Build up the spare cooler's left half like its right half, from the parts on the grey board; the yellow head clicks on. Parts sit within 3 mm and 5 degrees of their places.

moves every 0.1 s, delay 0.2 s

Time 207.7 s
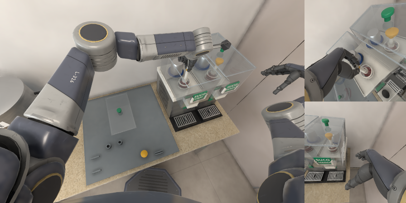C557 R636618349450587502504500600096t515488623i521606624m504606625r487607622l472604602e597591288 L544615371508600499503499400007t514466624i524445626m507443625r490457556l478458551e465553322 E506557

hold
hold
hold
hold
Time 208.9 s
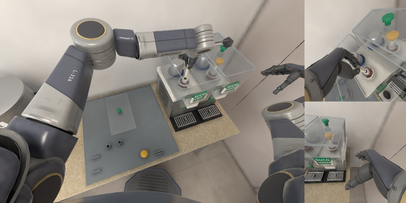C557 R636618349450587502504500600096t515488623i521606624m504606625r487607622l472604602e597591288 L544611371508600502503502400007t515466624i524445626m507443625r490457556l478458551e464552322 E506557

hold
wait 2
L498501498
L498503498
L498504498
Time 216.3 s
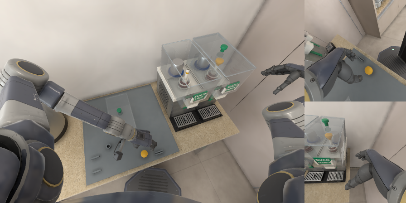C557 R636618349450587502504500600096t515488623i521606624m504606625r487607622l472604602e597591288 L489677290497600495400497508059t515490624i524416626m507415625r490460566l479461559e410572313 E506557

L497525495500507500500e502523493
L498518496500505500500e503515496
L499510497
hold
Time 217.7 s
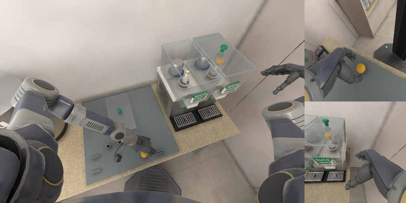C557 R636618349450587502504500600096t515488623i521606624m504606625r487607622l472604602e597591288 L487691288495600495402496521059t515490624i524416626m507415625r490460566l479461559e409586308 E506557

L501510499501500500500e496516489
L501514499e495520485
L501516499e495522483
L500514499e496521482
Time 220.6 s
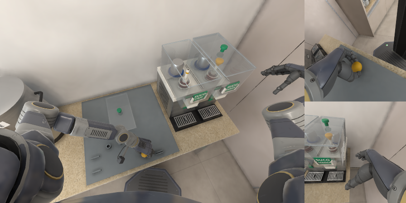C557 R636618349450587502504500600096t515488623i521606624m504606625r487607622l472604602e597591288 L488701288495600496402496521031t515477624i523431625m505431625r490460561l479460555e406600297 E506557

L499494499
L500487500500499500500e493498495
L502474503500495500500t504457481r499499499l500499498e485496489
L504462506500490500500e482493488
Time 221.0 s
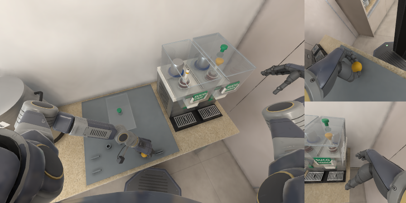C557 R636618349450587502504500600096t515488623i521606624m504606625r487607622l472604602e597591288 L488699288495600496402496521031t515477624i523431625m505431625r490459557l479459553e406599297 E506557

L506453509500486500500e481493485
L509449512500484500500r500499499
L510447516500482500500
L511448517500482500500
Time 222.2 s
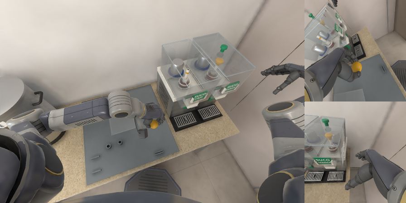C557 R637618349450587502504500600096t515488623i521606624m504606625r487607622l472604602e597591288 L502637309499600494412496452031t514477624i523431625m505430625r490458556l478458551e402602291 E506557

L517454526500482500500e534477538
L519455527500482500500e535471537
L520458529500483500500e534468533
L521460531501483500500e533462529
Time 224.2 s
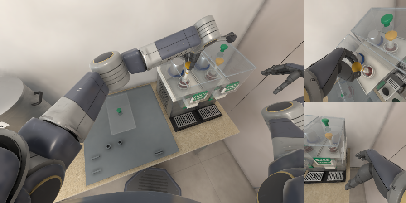C557 R636618349450587502504500600096t515488623i521606624m504606625r487607622l472604602e597591288 L545609370505600496503496400031t514477624i523431625m505430625r490458556l478458551e469571320 E506557

hold
hold
hold
L497499499t508457481i496522492
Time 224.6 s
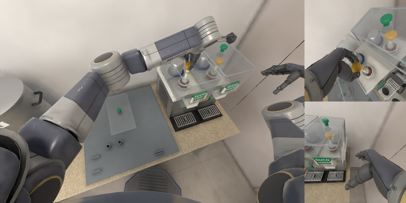C557 R636618349450587502504500600096t515488623i521606624m504606625r487607622l472604602e597591288 L545609370505600497503497400030t511477624i525433626m506430625r490457556l478458551e468571320 E506557

hold
hold
hold
L499500498t509457481i495523492
L499501498
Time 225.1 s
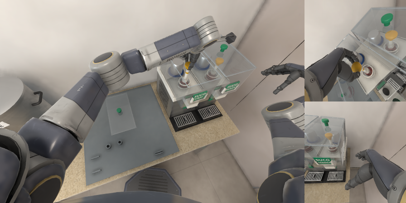C557 R636618349450587502504500600096t515488623i521606624m504606625r487607622l472604602e597591288 L545609370505600497503497400030t511477624i526433626m506430625r490457556l478458551e468571320 E506557

L499502499
L499503499
L499505499
L499505499500500499500
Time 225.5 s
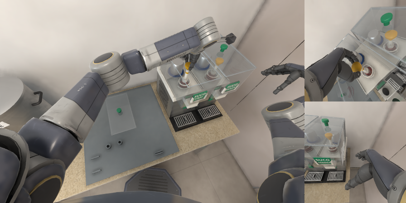C557 R636618349450587502504500600096t515488623i521606624m504606625r487607622l472604602e597591288 L545610370505600497503497400031t513477624i524432626m505430625r490457556l478458551e468572320 E506557

L499505499
L498505499
L498505499
L498505498
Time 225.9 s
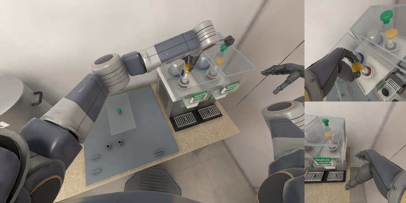C557 R636618349450587502504500600096t515488623i521606624m504606625r487607622l472604602e597591288 L545612370506600497503496400031t513477624i524432626m505430625r490457556l478458551e468573320 E506557

L498507498t509457481i496525491
L498508499
L498508499
hold
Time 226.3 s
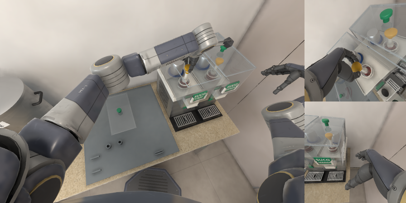C557 R636618349450587502504500600096t515488623i521606624m504606625r487607622l472604602e597591289 L545613370506600497503497400031t513477624i524432626m505430625r490457556l478458551e468574320 E506557

L498506499
hold
hold
hold
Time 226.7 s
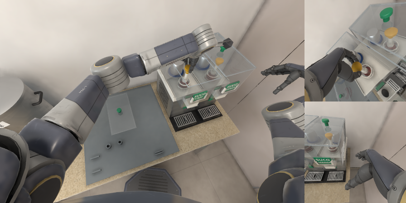C557 R636618349450587502504500600096t515488623i521606624m504606625r487607622l472604602e597591289 L545614371506600497503497400031t516477624i524432626m505431624r490457556l478458551e468575320 E506557

L498507498t505457481
L498508498
L498510498
L498512499
L498514499
L498516498
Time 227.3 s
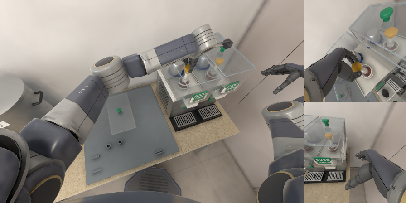C557 R636618349450587502504500600096t515488623i521606624m504606625r487607622l472604602e597591289 L545614371506600498503497400031t516478624i524432626m505431624r490457556l478458551e468575320 E506557

L498517498
L498516499
L498515498
hold
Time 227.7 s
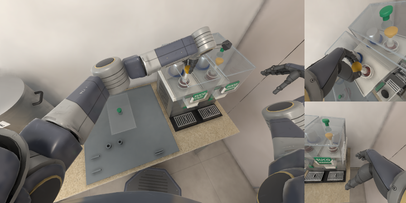C557 R636618349450587502504500600096t515488623i521606624m504606625r487607622l472604602e597591289 L546616371507600498503498400031t516478624i524432626m505432624r490457556l478458551e468576320 E506557

hold
hold
L497514499
hold
L496513498
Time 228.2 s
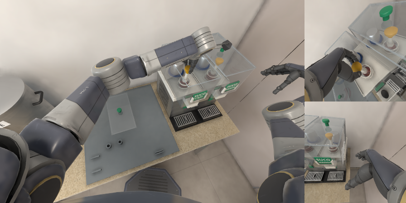C557 R636618350450587502504500600096t515488623i521606624m504606625r487607622l472604602e597591289 L546616372507600498503498400031t516478624i524432626m505432624r490457556l478458551e469576320 E506557

L495513498
hold
hold
hold
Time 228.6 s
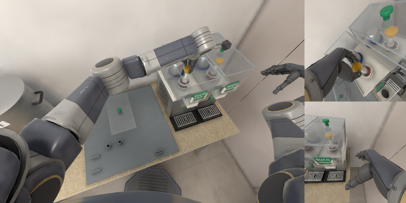C557 R636618350450587502504500600096t515488623i521606624m504606625r487607622l472604602e597591289 L545616371507600498502498400031t516478624i524432626m505432624r490457556l478458551e468576320 E506557

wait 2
L497511499
L497510499
L497508499
L497505499500500500500t503466488i498518494m500515495
L498502499t501488498i499506499m500505499
L498500499t500501500i500499500m500499500e501495501
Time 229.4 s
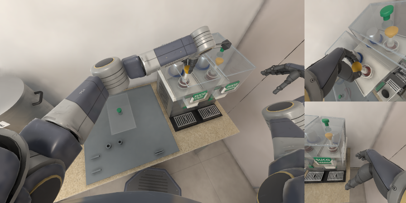C557 R636618349450587502504500600096t515488623i521606624m504606625r487607622l472604602e597591289 L545616371507600497502497400031t516478624i524432626m505432624r490457556l478458551e468576320 E506557

L498499498t500502500i499498500m500498500e502495501
L498499499t500502500i500497500m500497500
Lt500503500i500496500m500496500
L499498498t500510499i500488499m501488500r500502503l500501504
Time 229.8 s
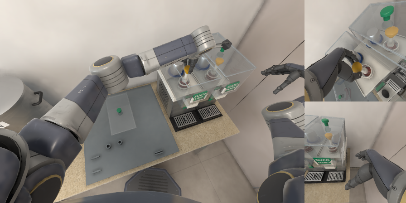C557 R636618349450587502504500600096t515488623i521606624m504606625r487607622l472604602e597591288 L545615371507600497502497400035t516480624i524430626m505430625r490457556l478458551e467575320 E506557

L498495498t500508499i500490499r500501503l500501503
L498492498t499501500i500497499m501497500r500502506l501502505
L497487499t499498500i500501500l500500503
L495482498500501500500r500500502l500500503
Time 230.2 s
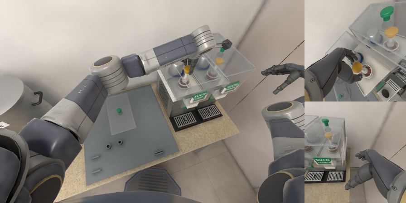C557 R636618349450587502504500600096t515488623i521606624m504606625r487607622l472604602e597591288 L545615370507600497502497400053t516488624i524420625m506419625r490458558l478459553e467575320 E506557

L488475497501503500500t500499500r500500502l500500503
L479471496501504500500r500500502l500500502
L468472494500506500500
L458476493500508500500r500500502l501500501e459495506
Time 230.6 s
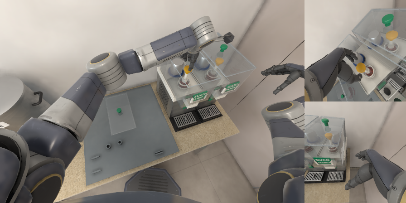C557 R636618349450587502504500600096t515488623i521606624m504606625r487607622l472604602e596591288 L542607370507600498500498400050t515486624i524421625m506421625r490459563l478460557e464572321 E506557

L451485492500509500500
L447495491500509501500
L448507491500509501500r500501501l500501501
L450517492500509501500e450521486
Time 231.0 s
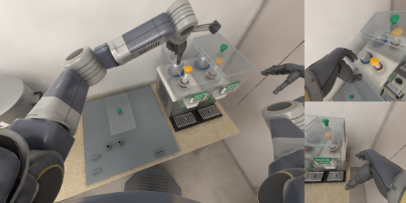C557 R636618349450587502504500600096t515488623i521606624m504606625r487607622l472604602e597591288 L526597368506600498489499401050t515486624i524421625m506421625r490459565l479460559e447571323 E506557

L452525493500509501500e452523481
L454531493500510501500e454527475
L457536493500510500500e459528471
L459539493500509501500e464528468
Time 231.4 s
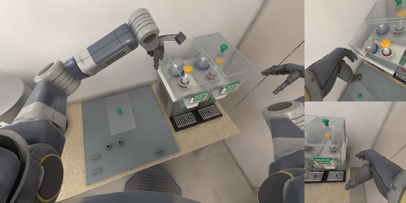C557 R636618349450587502504500600096t515488623i521606624m504606625r487607622l472604602e597591288 L504604365505600498476499403050t515486624i524421625m506421625r490460566l479461560e425580317 E506557

L461541494501509501500e469526466
L463542495501509501500
L464543494500509500500
L465544494500509500500
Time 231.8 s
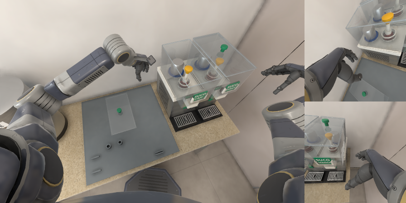C557 R637618349450587502504500600096t515488623i521606624m504606625r487607622l472604602e597591288 L486621363503600498462500408050t515486624i524421625m506421625r490460566l478461560e408592303 E506557

L466544495501509501500e485516467
L467545495501509501500e488512470
L467546495500509501500
L468546495500509501500
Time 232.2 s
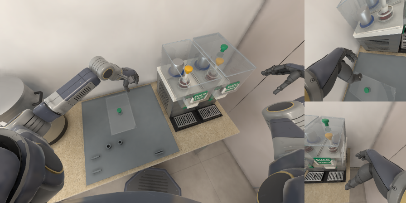C557 R637618349450587502504500600096t515488623i521606624m504606625r487607622l472604602e597591288 L471640361502600499449500414050t515486624i524421625m506421625r490460566l478461560e399602287 E506557

L468546495501510501500
L469546495501510501500
L471546495501509501500e501506490
L473544495501508500500
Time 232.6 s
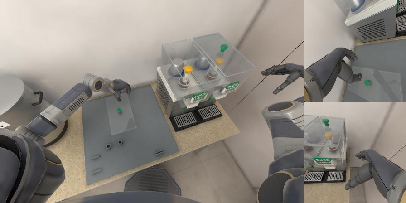C557 R637618349450587502504500600096t515488623i521606624m504606625r487607622l472604602e597591288 L457661360501600499438500422050t515486624i524421625m506421625r490460566l478461560e396607276 E506557

L478539496501507500500
L484532497500506501500
L491521498
L496512499
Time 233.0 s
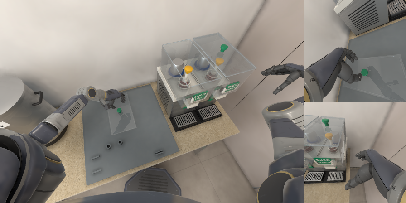C557 R637618349450587502504500600096t515488623i521606624m504606625r487607622l472604602e598591288 L446680358501600500429500430050t515486624i524421625m506421625r490460566l478461560e398611271 E506557

L499505499
hold
hold
hold
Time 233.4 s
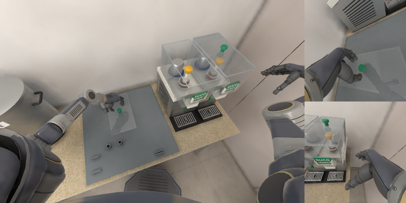C557 R637618349450587502504500600096t515488623i521606624m504606625r487607622l472604602e597591288 L443687358500600499427500432050t515486624i524421625m506421625r490460566l478461560e400613272 E506557

hold
L501499500
hold
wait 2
L499502498501501500500
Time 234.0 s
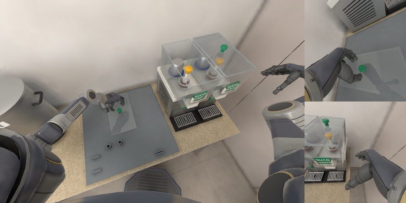C557 R637618349450587502504500600096t515488623i521606624m504606625r487607622l472604602e597591288 L444687358500600499427500432050t515486624i524421625m506421625r490460566l478461560e400613272 E506557

L499506498
L500511499
L500514499
L500516499501501500500
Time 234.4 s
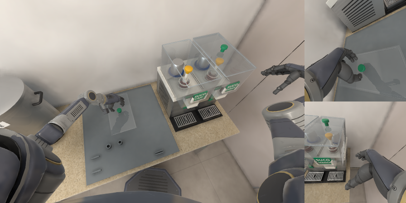C557 R637618349450587502504500600096t515488623i521606624m504606625r487607622l472604602e597591288 L444689358500600500426500432050t515486624i524421625m506421625r490460566l478461560e401613272 E506557

L499515499e506503505
L500511498
L499507499
hold
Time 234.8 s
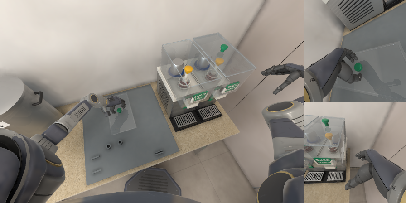C557 R637618349450587502504500600096t515488623i521606624m504606625r487607622l472604602e597591288 L444695358500600501426500433050t515486624i524421625m506421625r490460566l478461560e403615273 E506557

hold
hold
Lt500495500i500505500m500504500
hold
Lt500495500i500505500m500504500
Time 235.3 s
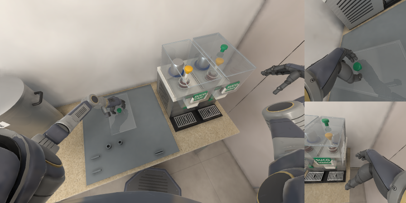C557 R637618349450587502504500600096t515488623i521606624m504606625r487607622l472604602e597591288 L444697358500600501426501433049t515486624i524421625m506421625r490460566l478461560e404616273 E506557

Lt500496500i500505500m500504500
Li500505500m500504500
Lt500497500i500505500m500504500
Lt500497500i500505500m500504500
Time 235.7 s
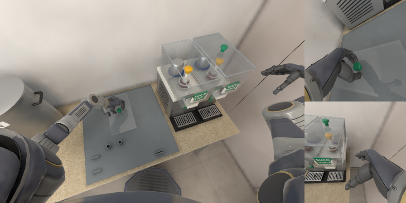C557 R637618349450587502504500600096t515488623i521606624m504606625r487607622l472604602e597591288 L444697358500600501426501433037t515480624i524428625m506427625r490460566l478461560e404616273 E506557

Lt500497500i500505500m500504500
Lt500497500i500503500m500504500
Lt500497501i499500500m500504501
Lt500496500m500504500
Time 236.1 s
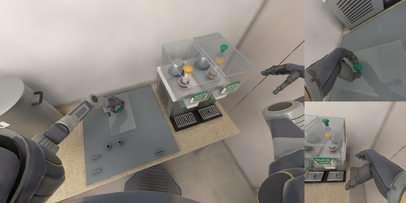C557 R637618349450587502504500600096t515488623i521606624m504606625r487607622l472604602e597591288 L444697358500600501426501433028t515476624i524433626m506432625r490460566l478461560e404616273 E506557

Lt500501500i500499500m500505500
Lt500494499i500505499m500503499l500500499
Lt501483496i499510498m500507497r500500498l501500498
Lt502472491i498514496m500511495r500500497l501500497
Lt503471489i498513495m500512494r500500497
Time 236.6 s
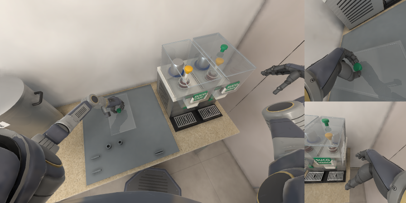C557 R637618349450587502504500600096t515488623i521606624m504606625r487607622l472604602e597591288 L444697358500600501426501433025t515475625i524435625m506435626r490460566l478461560e404616273 E506557

Lt502479493i499510497m500509496r500500497l501500497
Lt501481494i499509497r500500497
Lr500500497l501499498
Lr500500497l500500498
hold
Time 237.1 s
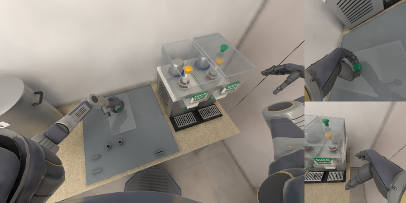C557 R637618349450587502504500600096t515488623i521606624m504606625r487607622l472604602e597591288 L444697358500600501426501433023t515473624i524435625m506435625r490460562l479461556e404616273 E506557

L500497499r500499497l500500498
L500492499
L501481499t502479494i498510497l500499498
L504468499t502477493i498512497m499511496r499499499
L508457500t503474491i498513496m499512495l500499499e484486500
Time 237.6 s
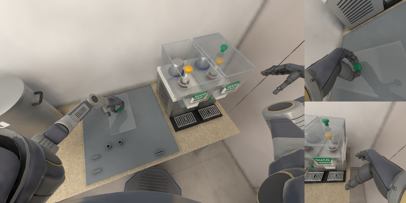C557 R637618349450587502504500600096t515488623i521606624m504606625r487607622l472604602e597591288 L444695358500600501426500433023t515473624i524435625m507435625r491460558l479461553e404615273 E506557

L512449501501500499500t503473490i498514495m499513494r499499499l500499499e483483504
L515446501r500498499e485483506
L517446502l500499499e488483509
L519446503501500499500e491482513
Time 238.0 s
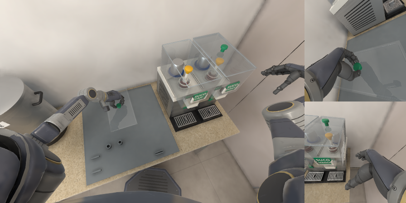C557 R637618349450587502504500600096t515488623i521606624m504606625r487607622l472604602e598591288 L447678358500600502426501433022t516473624i524435625m506436625r490459557l478459551e397610272 E506557

L521446503e493482516
L521448502e495481519
L523448502501499499500e497480522
L524448503e499479524
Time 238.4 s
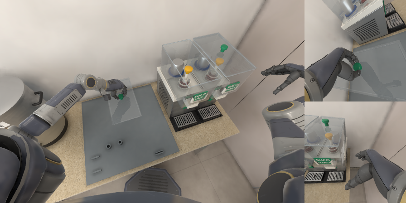C557 R637618349450587502504500600096t515488623i521606624m504606625r487607622l472604602e598591288 L456655360501600503426503433022t516473624i524435625m506436625r490457556l478458550e393602277 E506557

L525449503501500499500e502478526
L526450503e505477528
L527451503e508476530
L529452503501500499500e511475531
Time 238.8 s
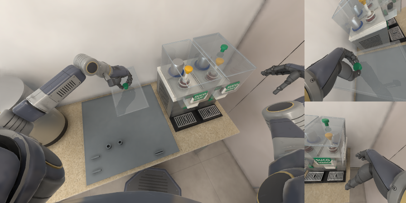C557 R637618349450587502504500600096t515488623i521606624m504606625r487607622l472604602e597591288 L466633361502600504426504433022t516473624i524435625m506436625r490457556l478458550e392593286 E506557

L531452504e514473531
L533454504501500499500e518472531
L534456504501500499500e522472530
L536458504501500499500e526472529
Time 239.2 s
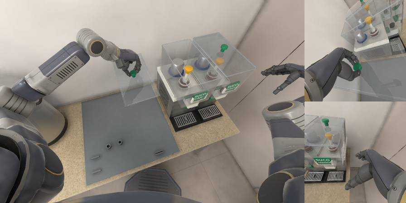C557 R637618349450587502504500600096t515488623i521606624m504606625r487607622l472604602e597591288 L479611363503600505426505433022t516473624i524435625m506436625r490457556l478458550e397582299 E506557

L539460505e530472528
L542463506501500499500e534474526
L544467506e537476523
L546472506501500499500e542477521
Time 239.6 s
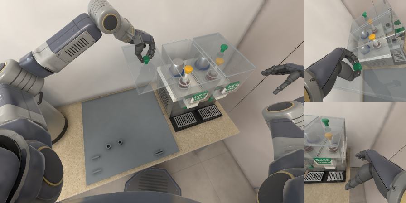C557 R637618349450587502504500600096t515488623i521606624m504606625r487607622l472604602e597591288 L496593365504600506426507433022t516473624i524435625m506436625r490457556l478458550e408569312 E506557

L549478506e544481518
L550486507502499499500e546487514
L551495507e546491510
L547505506e545497507
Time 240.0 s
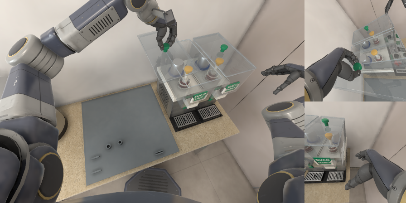C557 R636618349450587502504500600096t515488623i521606624m504606625r487607622l472604602e597591288 L517582368505600506426508433022t516473624i524435625m506436625r490457556l478458550e426559321 E506557

L539515505502500499500e536504504
L526520503
L513517502
L504511500
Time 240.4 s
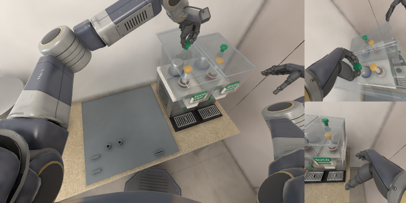C557 R636618349450587502504500600096t515488623i521606624m504606625r487607622l472604602e597591288 L538584371505600508427509432022t516473624i524435625m506436625r490457556l478458550e444557324 E506557

Lt501474491m500512495
hold
hold
L499499499
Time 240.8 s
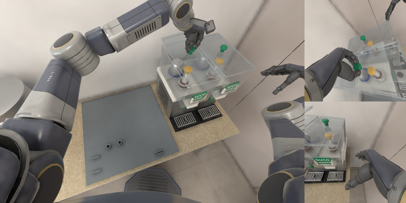C557 R636619349450587502504500600096t515488623i521606624m504606625r487607622l472604602e597591288 L542589372506599509427510432022t516473624i524435625m506436625r490457556l478458550e448560324 E506557

hold
L500499500500501499500
L500499501
L501500502500501500500
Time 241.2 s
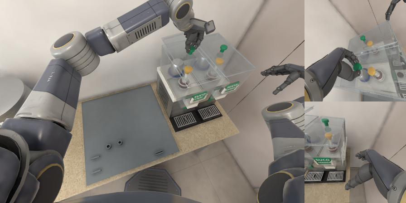C557 R636619349450587502504500600096t515488623i521606624m504606625r487607622l472604602e597591288 L542589372506599509427510432022t515473624i524435625m506435625r490457556l478458550e448560324 E506557

L502502503500502500500
L501504502
L500505500
L499506498
